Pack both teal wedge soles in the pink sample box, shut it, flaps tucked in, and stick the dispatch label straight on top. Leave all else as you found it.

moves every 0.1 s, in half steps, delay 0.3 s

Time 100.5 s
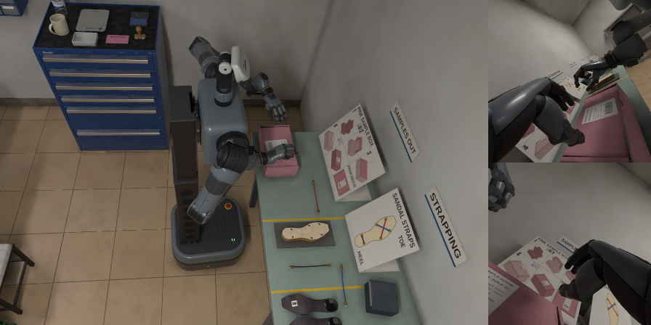C555 R593843506583551522549414513035t516522624i526572625m506573625r487540566e489829418 L569839567533581451457559568050t517492624i526425625m506426625r485426621e466781618

R544498448500494496500 L476490562498488500500
R522500476 L488496530500494500500
R504500496500500500500
hold
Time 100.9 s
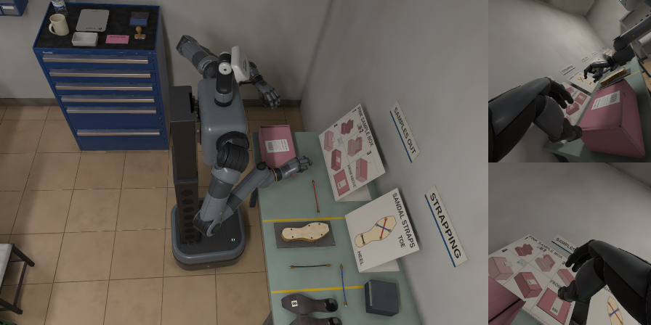C555 R605842491583547530544412516048t516515624i526579625m506579625r487540566e495825406 L562835584540579453449561560050t517486624i526421625m506420625r484420621e455777613

hold
hold
hold
R498502498
R496502498
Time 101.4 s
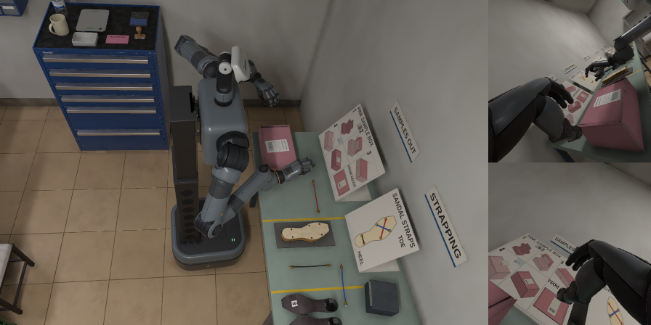C555 R606842490583547530544412516050t516514624i527580625m506580625r487540566e496825405 L562835585540579454449561560050t517486624i527421625m506420625r484420621e455777612

hold
hold
hold
L516506472500506500500t500498500m500501500r500503500
L532512444502512502500t500494499i500503500m500502499r501506500
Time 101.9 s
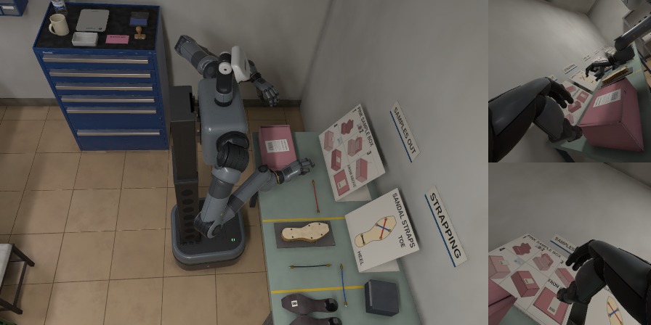C555 R605842490583547530544412516050t516514624i527580625m506581625r487540566e495825405 L562835585540579454449561560050t517486624i527421625m506420625r484420621e455777612

L544514428504516502500t500497500i500502500m500503500r500502500
L548516418504518502500t500495500i500505500m500505500r500505500
L548516414504518502500t500496500i500505500m500505500r500505500
L548516414504520502500m500505500
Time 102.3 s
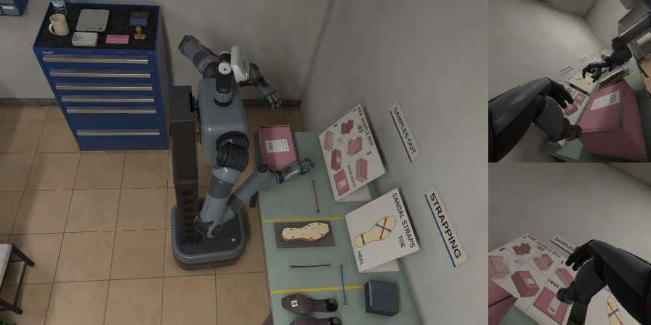C555 R605842490583547530544412516050t516514624i527580625m506581625r487540566e495825405 L567838575536580452453560565044t517482623i526422625m506422624r485424621e463779617

L548516414504520502500t500496500i500505500m500505500r500505500e586542516
L548516414504518504500i500504500m500505500r500505500e586546508
L548516414504518502500t500497500i500504500m500505500r500505500
L542518420504516502500t500496500i500504500m500505500r500505500
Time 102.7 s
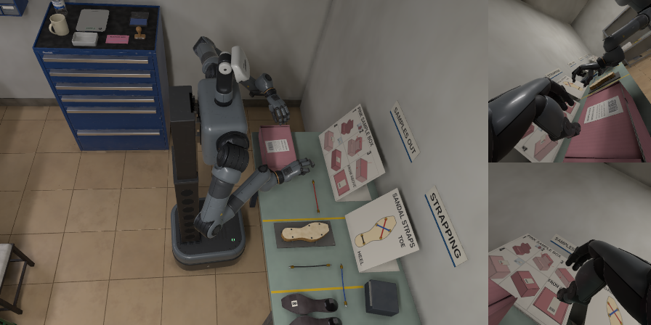C555 R605842490583547530544412516050t516514624i527580625m506580625r487540566e495825405 L578842556527582450462557573034t517479623i526428625m506428625r485429621e480786622

L530526432502512502500t500496500i500504500m500505500
L516532448t500496500i500504500
L506536466t500499500i500501500m500501500
L502538480t500495499i500503500m500502500
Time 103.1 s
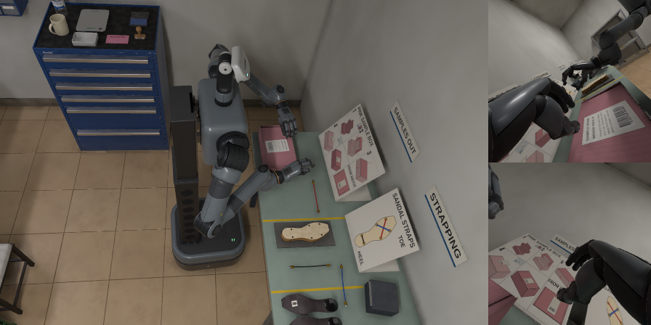C555 R605842490583547530545412516050t516514624i527580625m506581625r487540566e495825405 L586846541520584449469554578026t517475624i525432625m506433625r486435621e495793622

L500538490t500498500i500501500m500501500
L500534498t500496499i500502499m500501499
L500522500t500502501i500500501m500499500
Li500500501m500499500
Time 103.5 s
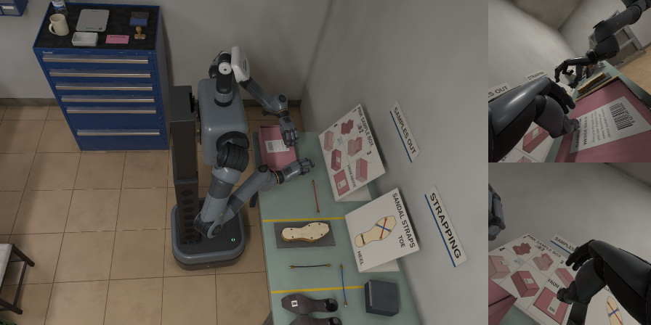C555 R605842490583547530544412516050t516514624i527580625m506580625r487540566e495825405 L587855534519584449470555578016t517469623i525436625m506437625r486436621e501802618

Lt499510503
Lt499512503
Lt498514504i500500499
Lt498516504
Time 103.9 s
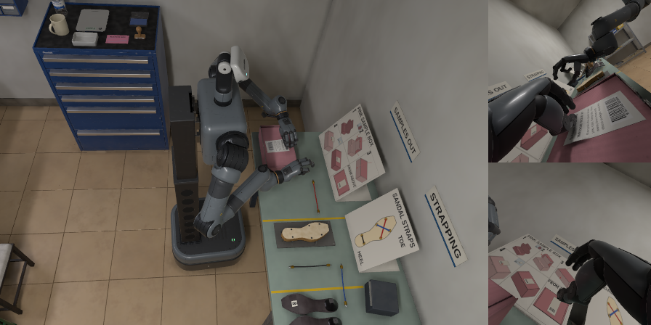C555 R605842490583547530544412516050t516514624i527580625m506580625r487540566e495825405 L587856535519584449470555578010t518462621i525436625m506436624r486436621e501803617

L500508498t498517504
L500490498t498518504
L500468500t499519503
L500450506t499516502
L494442514t500503500i500498500m500498500r500498500
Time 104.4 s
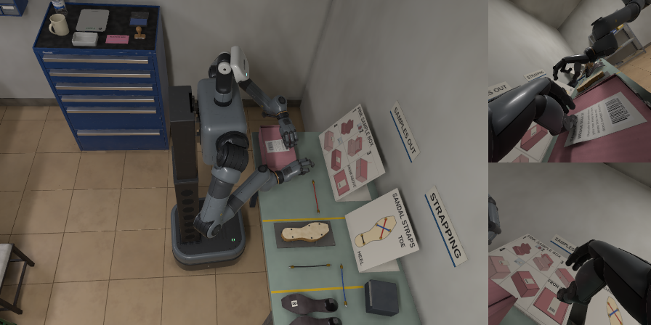C555 R605842490583547530544412516050t516514624i527580625m506580625r487540566e495825405 L587856534519584449470555578012t517464622i525436624m506436624r486436621e501803617

L476454544498492498500t501495499i500496500m500497500r500496500
L460470574496484498500t501492498r500497500
L450480590496482498500t501497498i500495500m500495500r500495500
L448484596496480498500t500499499i500497500m500497500r500497500e398454494
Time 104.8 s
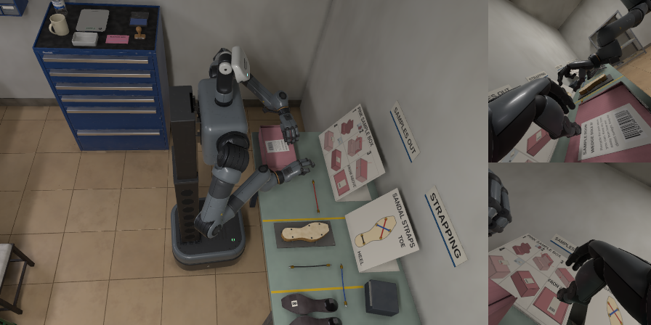C555 R605842490583547530544412516050t516514624i527580625m506580625r487540566e495825405 L587846536519584449470554578030t516482625i525436624m506435624r486435621e500796621

L448486598496480496500t500505500i501494500m500494500r499494500e400460484
L450486598496482496500t500503500i500497500m500497500r500497500e408464478
L450484596496482498500t500507500i501493500m500493500r499493500
L450484594496480498500t500503500i500498500m500498500r500498500
